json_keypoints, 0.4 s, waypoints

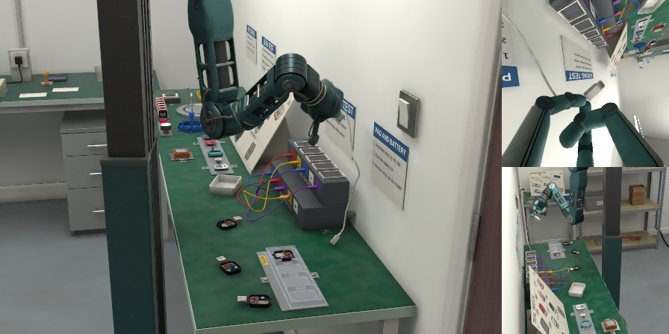R 358 -9 357, 21 91 -35, -74 38 56, 7, tips 0 -8 146, -18 -11 98, -5 3 148. Base. Camera 160 -1555 775, 1 94 -35, 100 -1 1
{"arm": {"points": [333.3, -119.1, 399.0, 368.0, -14.5, 349.8, 348.4, -4.3, 364.7], "thumb": [0.0, -8.1, 146.5], "index": [-18.4, -10.6, 98.5], "middle": [-4.7, 2.7, 147.7]}, "base": [0.0, 0.0, 0.000]}

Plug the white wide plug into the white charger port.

{"arm": {"points": [332.9, -119.1, 398.5, 366.7, -13.8, 350.4, 349.5, -4.9, 363.6], "thumb": [0.0, 2.0, 139.2], "index": [-18.6, -10.8, 99.2], "middle": [6.3, -3.7, 140.5]}}
